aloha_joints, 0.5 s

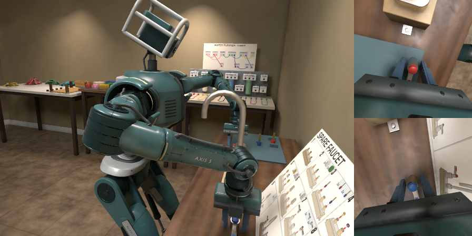R joints 107 71 -124 109 102 -64 -59, 406 -321 19, 0 23 -97, 100 0 0, 38. L joints 107 63 -123 125 93 -59 -32, 361 212 26, 1 -24 -97, -100 -1 -1, 37. Torso joints 357. Base. Camera 413 -899 458, -28 92 -26, 95 30 3
[1.868, 1.100, -2.148, 2.182, 1.629, -1.031, -0.564, 0.34, 1.875, 1.248, -2.167, 1.895, 1.774, -1.120, -1.034, 0.35, 0.357, 0.000, 0.000, 0.000]

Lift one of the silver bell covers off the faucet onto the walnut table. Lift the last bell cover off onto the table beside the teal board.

[1.920, 1.116, -2.115, 2.195, 1.678, -1.109, -0.623, 0.34, 1.932, 1.275, -2.135, 1.916, 1.781, -1.203, -0.968, 0.62, 0.357, 0.000, 0.000, 0.000]
